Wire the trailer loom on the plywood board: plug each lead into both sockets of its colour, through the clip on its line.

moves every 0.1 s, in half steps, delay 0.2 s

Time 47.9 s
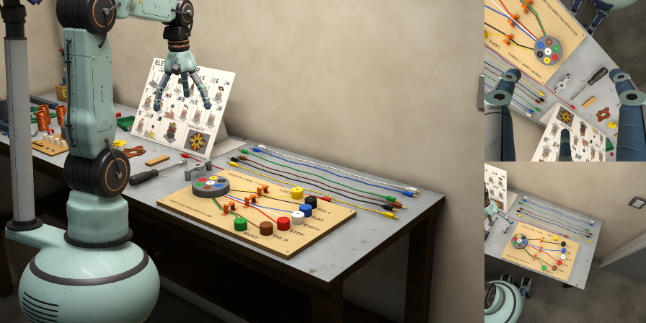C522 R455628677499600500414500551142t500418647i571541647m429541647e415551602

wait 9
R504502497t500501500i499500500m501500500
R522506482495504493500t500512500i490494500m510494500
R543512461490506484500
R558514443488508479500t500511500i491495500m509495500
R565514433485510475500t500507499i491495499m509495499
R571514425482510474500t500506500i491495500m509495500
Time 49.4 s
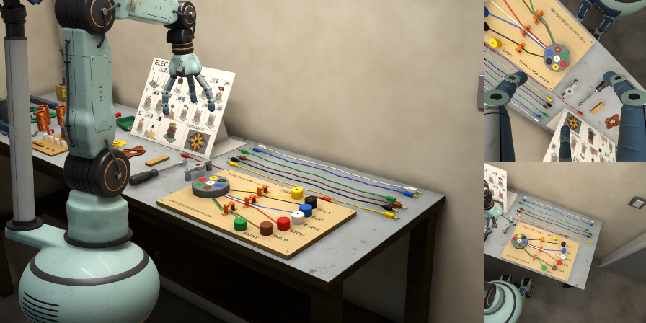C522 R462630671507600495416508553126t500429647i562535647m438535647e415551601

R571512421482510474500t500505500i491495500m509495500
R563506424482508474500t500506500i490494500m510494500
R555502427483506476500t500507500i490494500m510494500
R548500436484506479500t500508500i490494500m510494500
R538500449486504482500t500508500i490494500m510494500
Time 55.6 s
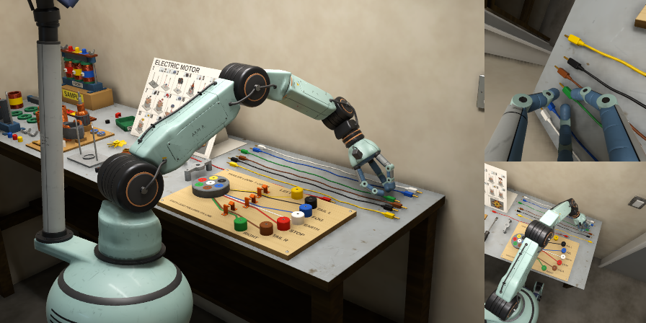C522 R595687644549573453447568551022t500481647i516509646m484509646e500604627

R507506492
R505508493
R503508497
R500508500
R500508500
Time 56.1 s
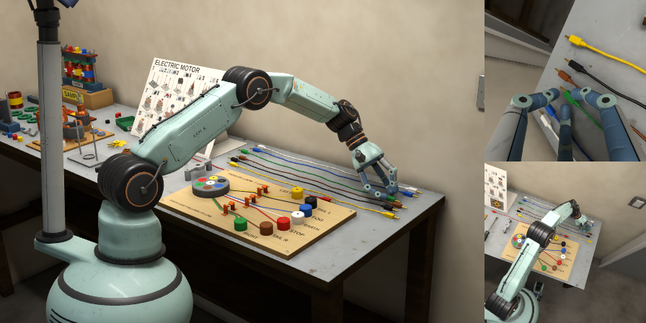C522 R596689642548573452448568552022t500481647i516509646m484509646e502606627

R500508500
R500506500
R500506500
R500508500
R500500500
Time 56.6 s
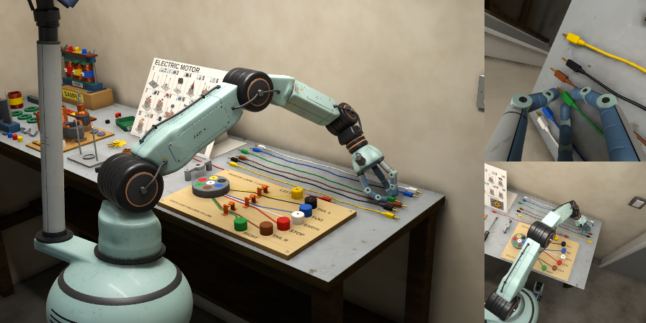C522 R596691642548573452448568552021t500481647i516509646m484509646e502607627

hold
hold
Ri500501501
hold
hold
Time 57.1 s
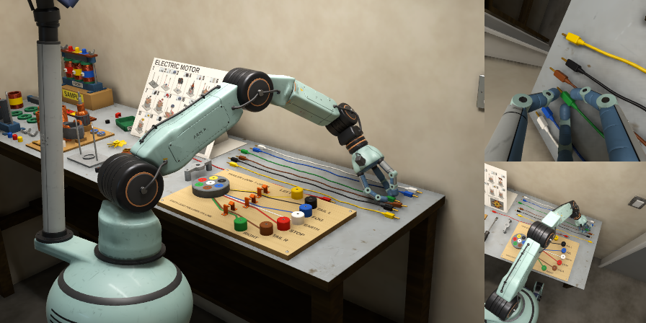C522 R596691642548573452448568552021t500481647i516509646m484509646e502607627

R502502501t500505500i496499500m504498500
R502504501i495498500
R500506500t500506500i495498500
Rt500506500i495498500m504498500
R500506500t500506500i500501500m500501500
Rt500506500
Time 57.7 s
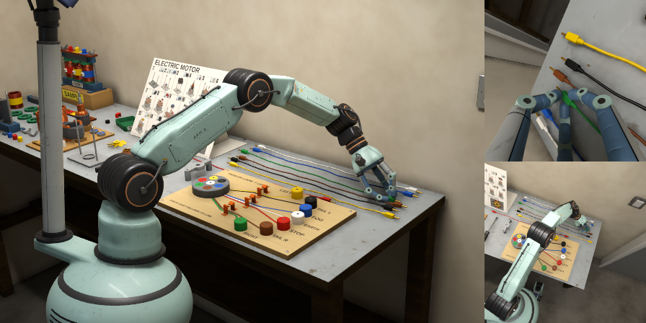C522 R596692642548573452448568552012t500487647i512506647m487506646e502608627

Rt500506500
Rt500504498i493498498m506499498
Rt500506496i490496496m509496497
hold
R500506500t500506496i490496495m509496496
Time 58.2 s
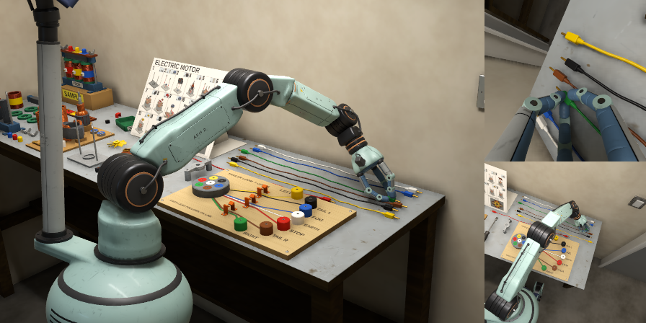C522 R596692642548573452448568552008t500492647i512505647m487506646e502608627

Rt500507496i489496495m510496495
Rt500508496i488495494m511496494
Rt500509496i487495494m512495494
Ri486494493m513495494
Rt500510495i485494492m514494493
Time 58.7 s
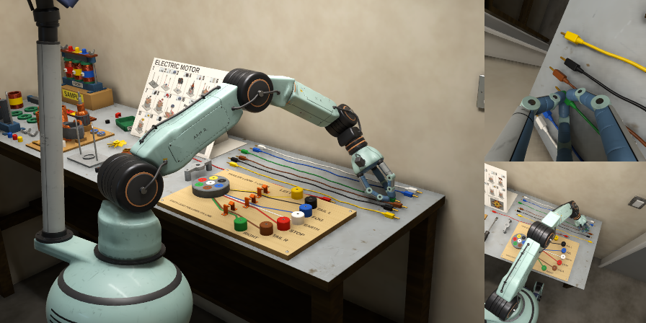C522 R596692642548573452448568552006t500492646i511504646m488505646e502608627

R500502500
R498486504t500511494i484494491m515494492
R493464508
R482434518
R469408528501498503500
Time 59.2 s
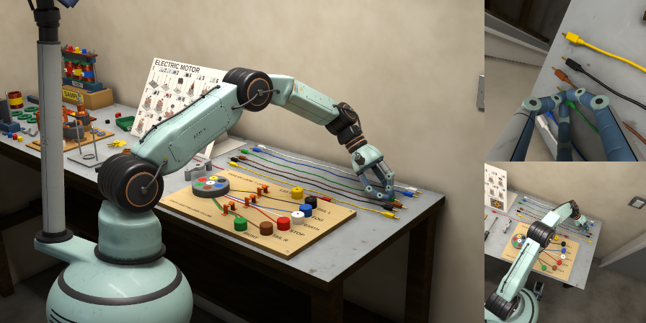C522 R596688643548573452448568552004t500495645i511504647m488505646e501606627

R456386540502498505500
R444374547504498506500
R430372545506498507500
R414384536505498509500
R394394526504500510500
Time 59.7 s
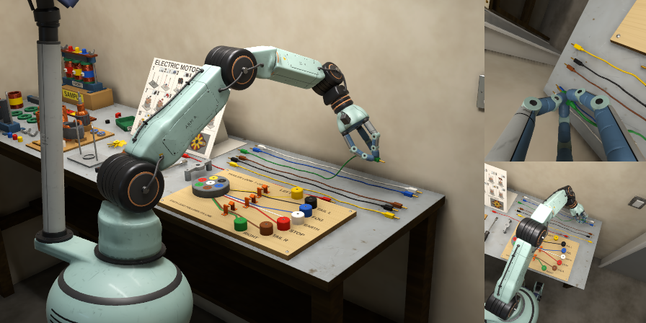C522 R585661653547576455445565552004t500495645i511504647m488505646e492593627

R378402518504504510500
R368408511503504508500
R365412508504502506500
R363414507506502507500
R365422508508502507500
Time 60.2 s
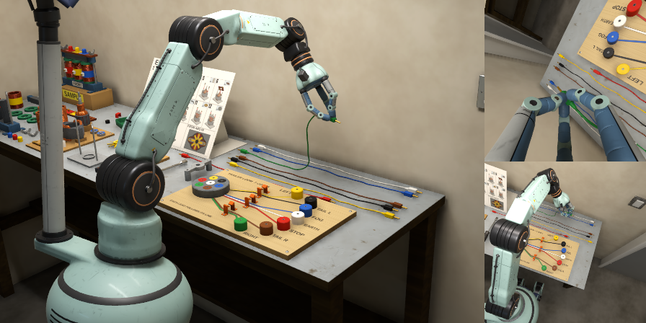C522 R553634658541581459441559555004t500495645i511504647m488505646e473573620

R369446509508504507500
R377482511507508505500
R386532514503518503500
R395576514501526503500
R407608510497530501500
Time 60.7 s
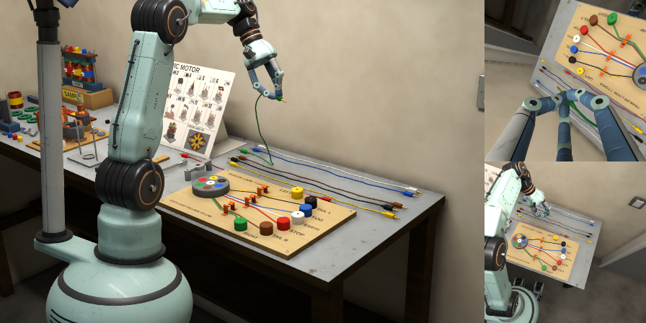C522 R518621661537585463441552561004t500495645i511504647m488505646e454559608

R422620496493530497500
R441620476491526494500
R455614456490518494500
R468598435489508491500
R478584422489496491500
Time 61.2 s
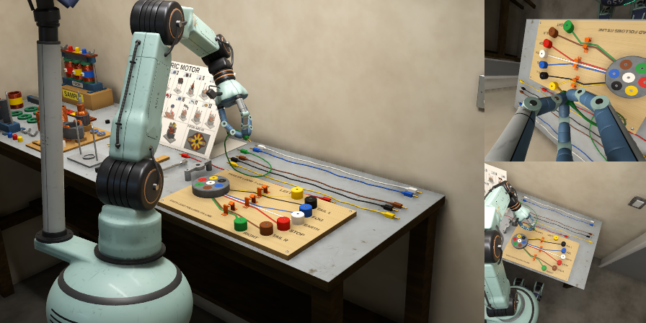C522 R496650658529581450460558571004t500495645i511504647m488505646e452561614

R482570411490486492500
R484560407490480494500
R487556410489476495500
R490554418491472496500
R497546434493472497500
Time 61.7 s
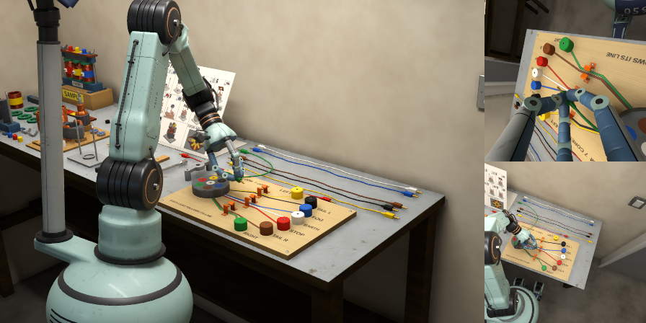C522 R491671634541573445459569560004t500495645i511504647m488505646e451560613

R502540447494474498500
R506526470496482498500
R504516484497488501500
R503508493
R501502498500498500500
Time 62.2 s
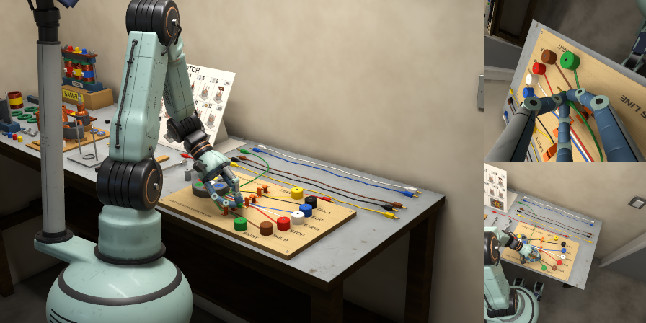C522 R492681620555568452449573546004t500495645i511504647m488505646e450560613

R500500500
hold
R500502500498500499500
R503508499493498491500
R503516499489498485500
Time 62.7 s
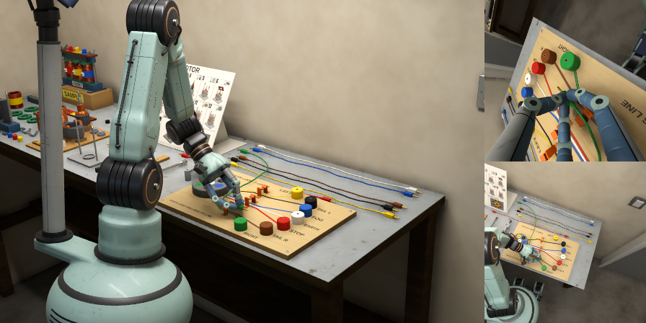C522 R492682620556568453448573544004t500495645i511504647m488505646e450560613

R500520500491498490500
R499520497
R499512497
hold
R500502500
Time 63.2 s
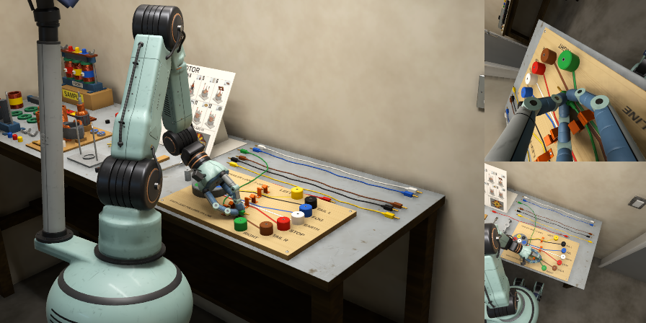C522 R492686619561561449453579539004t500495645i511504647m488505646e451565622

hold
hold
R506500496498502499500
R512500492
R521500491502494501500
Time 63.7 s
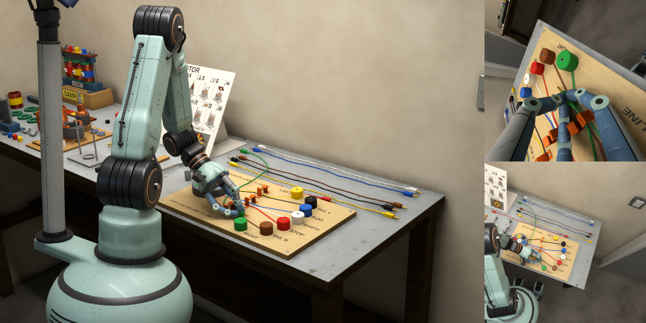C522 R492686619561561449453579539004t500495645i511504647m488505646e451566623

R529498492503488503500
R528496496503488503500
R526492500503492503500
R531486493504502506500
R536482485505510509500
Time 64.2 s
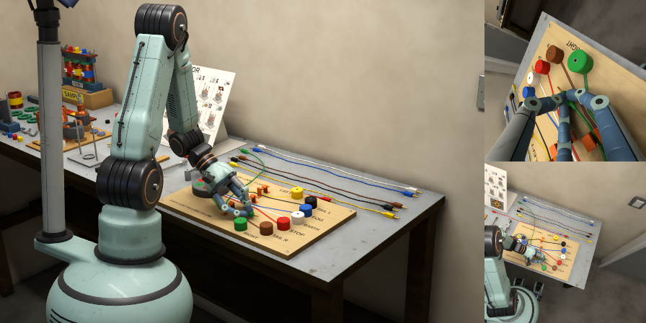C522 R499686618563563454449578537004t500495645i511504647m488505646e453564620

R538476470508518512500
R540468456511526515500
R539460436514526519500
R535456419515522521500
R529452406515516521500
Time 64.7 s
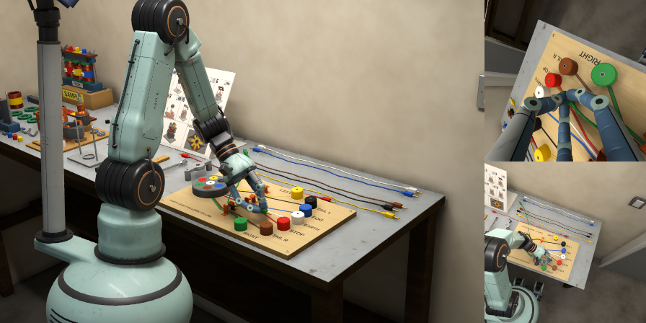C522 R508680609547573451447568551004t500495645i511504647m488505646e455559607

R526448398516512519500
R522448397516510513500
R519450400516508509500
R504458426513500510500
R485468464514490514500
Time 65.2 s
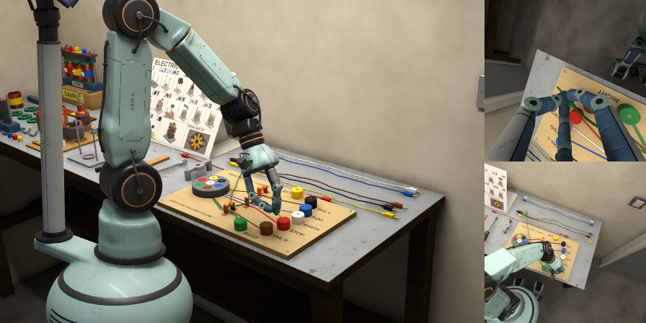C522 R516667583527587460445548568004t500495645i511504647m488505646e442552587

R461482510517480522500
R443492544522472531500
R454498544518478525500
R481500520508490512500
R496502505
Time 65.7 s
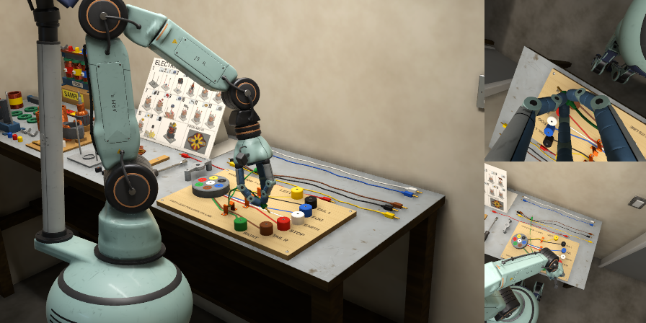C522 R506661584513597480427523565004t500495645i511504647m488505646e427551583

hold
hold
hold
Rt500507496i484493491
hold
hold
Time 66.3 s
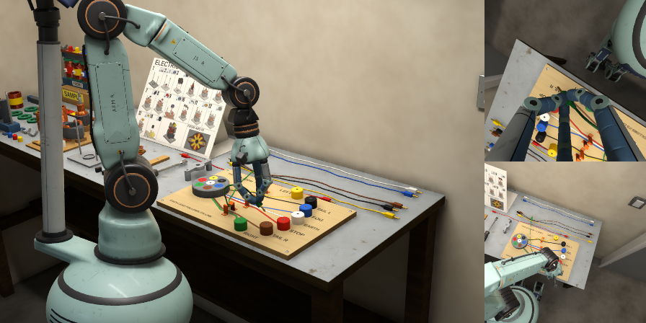C522 R506661584511598481426521564004t500495645i511504647m488505646e428551583

R478504521515494517500
R457508541529490535500
R458514550545490555500
R469520554557492573500
R491530544564498582500
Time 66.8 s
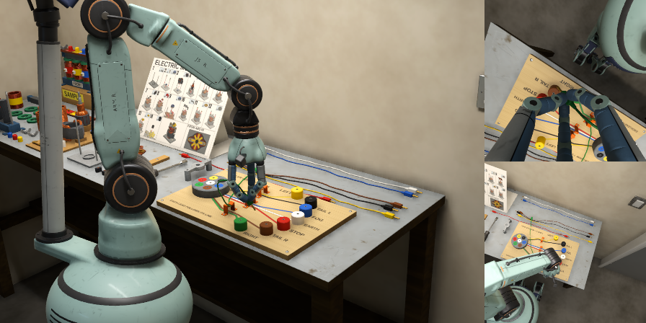C522 R499662590494600495421498562004t500495645i511504647m488505646e430551584

R507540531562504581500
R508544516547506560500
R503542508528504533500
R498530504512502513500
R499520502
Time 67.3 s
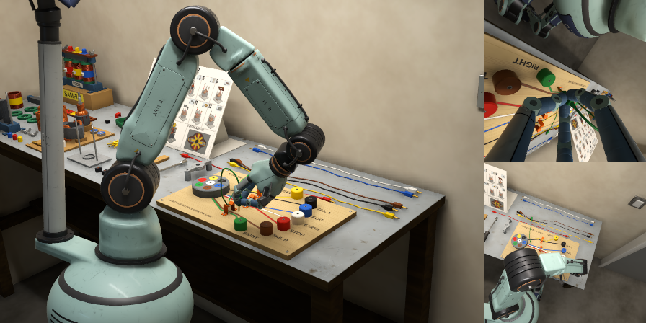C522 R496671600438568539447427542004t500495645i511504647m488505646e476561585

R501510498
hold
hold
hold
hold
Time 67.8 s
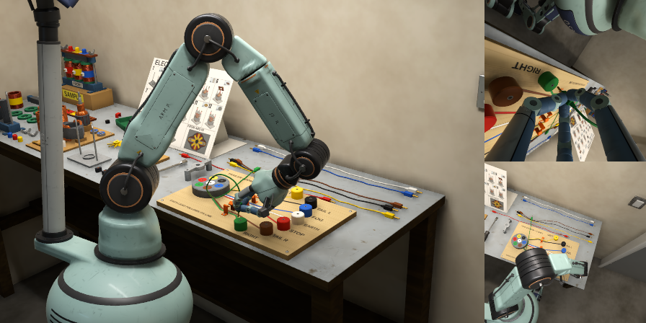C522 R496674601436565542449424540004t500495645i511504647m488505646e484565584

hold
R499482502
R502462505498498499500
R512446518494490493500
R527440535488482487500
R545436559479474476500
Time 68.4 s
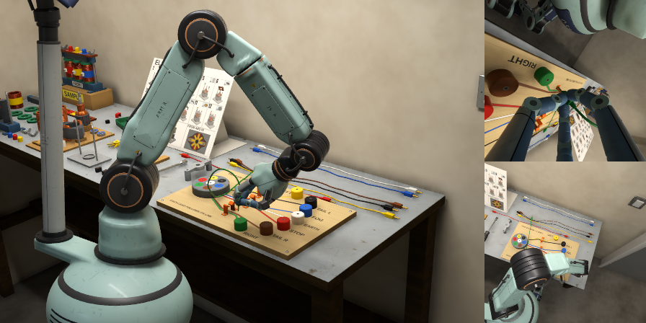C522 R497669601436566540448425540004t500495645i511504647m488505646e480563585

R559436578473472470500
R569434591474476463500
R572438594476482462500
R574436595479490461500
R572438594482498460500
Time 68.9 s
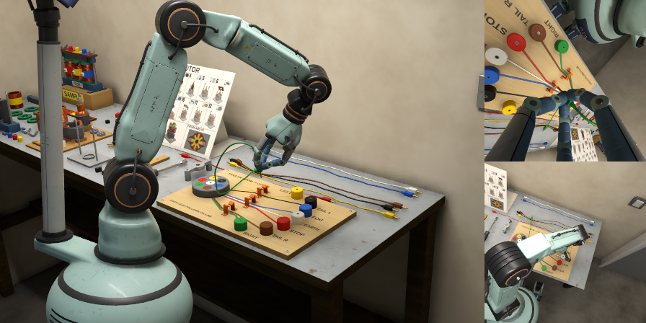C522 R512652620451587509422452539004t500495645i511504647m488505646e468559593

R572438594486504460500
R569442591491508459500
R569444591492512460500
R564452593494516461500
R550482596491518464500
